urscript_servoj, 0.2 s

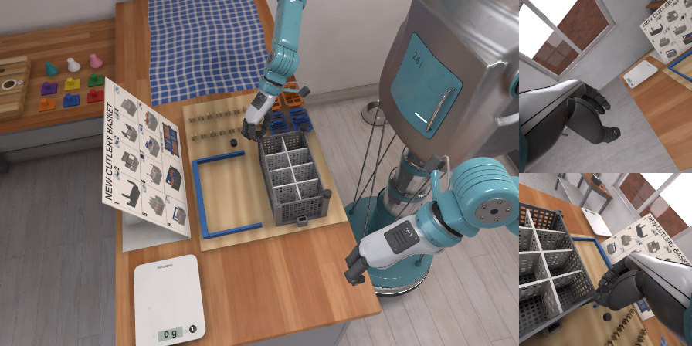R joints 74 43 -94 103 43 -51 54, 500 -146 137, 1 0 -100, 93 37 1, 13, tips 15 34 124, 21 61 125, 4 62 125. L joints 87 73 -64 105 76 -80 30, 479 391 393, 0 0 -100, -100 1 0, 40, tips 15 -19 124, 21 -74 125, 4 -74 125. Torso joints 497. Base. Camera 706 564 1027, -15 -54 -83, -94 34 -5
servoj([1.2836, 0.7492, -1.6468, 1.7917, 0.7443, -0.8886, 0.9448]) # right
rq_move(220) # right
set_thumb([0.015, 0.034, 0.124]) # right
set_index([0.021, 0.061, 0.125]) # right
set_middle([0.004, 0.062, 0.125]) # right
servoj([1.5213, 1.2729, -1.1089, 1.8300, 1.3246, -1.3926, 0.5241]) # left
rq_move(149) # left
set_thumb([0.015, -0.019, 0.124]) # left
set_index([0.021, -0.074, 0.125]) # left
set_middle([0.004, -0.074, 0.125]) # left
set_torso([0.497])
set_base([0.000, 0.000, 0.0000])

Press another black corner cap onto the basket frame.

servoj([1.2867, 0.7506, -1.6455, 1.7941, 0.7533, -0.8931, 0.9391]) # right
rq_move(253) # right
set_thumb([0.016, 0.048, 0.119]) # right
set_index([0.020, 0.051, 0.122]) # right
set_middle([0.004, 0.056, 0.123]) # right
